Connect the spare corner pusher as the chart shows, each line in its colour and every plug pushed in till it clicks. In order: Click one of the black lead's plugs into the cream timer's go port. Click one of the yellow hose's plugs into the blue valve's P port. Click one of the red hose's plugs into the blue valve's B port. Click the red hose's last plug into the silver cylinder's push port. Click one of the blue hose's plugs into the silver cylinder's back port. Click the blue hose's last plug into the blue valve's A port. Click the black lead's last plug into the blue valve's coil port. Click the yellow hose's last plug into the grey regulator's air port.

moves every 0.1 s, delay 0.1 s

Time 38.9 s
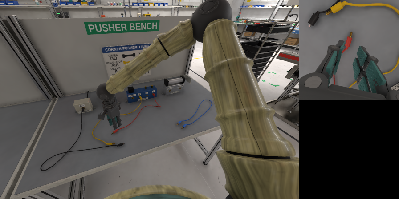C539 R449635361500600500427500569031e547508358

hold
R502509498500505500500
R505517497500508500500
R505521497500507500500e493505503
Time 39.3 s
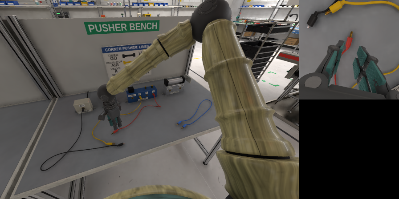C539 R450638361500600500431500572032e546508358

R503521498500505500500e492507504
R502517499e493507504
R500512500e495506503
R500507500e495504501
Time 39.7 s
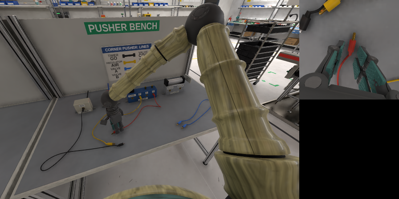C539 R451646360500600500435500576031e543511359

R499503500e498503501
hold
hold
R500500499500500500469
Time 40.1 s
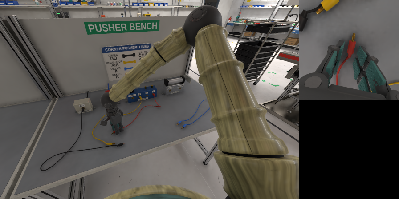C539 R451648360500600500435500576031e542512360

hold
hold
hold
hold
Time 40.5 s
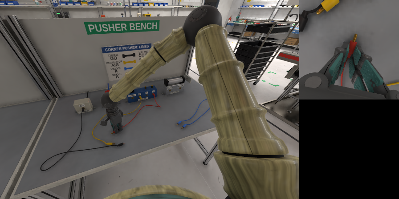C539 R451648360500600500435500576012e542512360

R500499500
hold
R501500500
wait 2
R505484504502501501500
